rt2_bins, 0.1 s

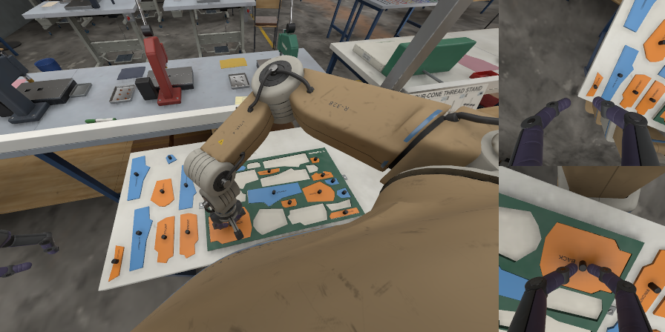R 245 -47 33, -1 0 -100, 0 100 0, 14, tips 0 -14 145, 0 16 146. L 330 365 183, 0 0 -100, 19 -98 0, 33, tips 0 25 146, 0 -25 147. Base. Head -28 56. Camera 81 -31 601, 49 -26 -83, -47 -88 0

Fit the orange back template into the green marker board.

0 128 126 138 128 128 127 184 128 128 128 128 128 128 128 128 128 128 128 128 188 128 128 128 128 128 128 128 128 128 128 128
